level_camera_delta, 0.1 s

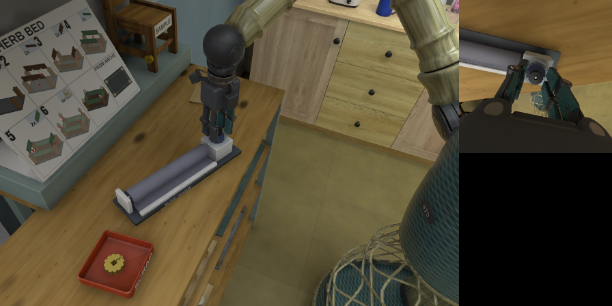R 14 590 672, 0 100 0, 75 0 67, 37. Camera 686, 5 71 70, 100 -8 0

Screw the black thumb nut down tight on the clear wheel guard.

R500501500499444500500
